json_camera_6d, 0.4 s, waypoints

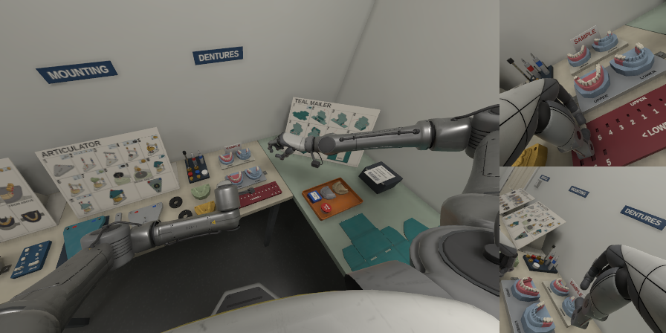R 105 -57 726, -47 39 80, -76 -64 -13, 6, tips 17 35 123, 19 66 124, 7 47 80, -10 44 71. L -81 140 769, 12 60 79, 43 69 -59, 0, tips 18 -39 122, 19 -62 124, 7 -47 76, -11 -44 67. Base. Head -12 48. Camera 1526, 0 -66 -75
{"right": {"position": [0.105, -0.057, 0.726], "rotation": [-0.454, 0.667, -0.591, -0.760, -0.636, -0.134], "gripper": 0.006, "thumb": [0.017, 0.035, 0.123], "index": [0.019, 0.066, 0.124], "middle": [0.007, 0.047, 0.080], "ring": [-0.010, 0.044, 0.071]}, "left": {"position": [-0.081, 0.140, 0.769], "rotation": [0.896, -0.407, 0.176, 0.427, 0.686, -0.589], "gripper": 0.000, "thumb": [0.018, -0.039, 0.122], "index": [0.019, -0.062, 0.124], "middle": [0.007, -0.047, 0.076], "ring": [-0.011, -0.044, 0.067]}, "base": [0.000, 0.000, 0.000], "head": [-0.216, 0.843]}

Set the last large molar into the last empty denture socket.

{"right": {"position": [0.105, -0.057, 0.726], "rotation": [-0.454, 0.667, -0.591, -0.760, -0.636, -0.134], "gripper": 0.005, "thumb": [0.017, 0.034, 0.123], "index": [0.019, 0.066, 0.124], "middle": [0.007, 0.047, 0.080], "ring": [-0.010, 0.044, 0.072]}, "left": {"position": [-0.081, 0.117, 0.750], "rotation": [0.927, -0.352, 0.129, 0.354, 0.709, -0.610], "gripper": 0.000, "thumb": [0.018, -0.041, 0.121], "index": [0.019, -0.061, 0.123], "middle": [0.007, -0.046, 0.077], "ring": [-0.011, -0.044, 0.067]}, "base": [0.000, 0.000, 0.000], "head": [-0.216, 0.843]}
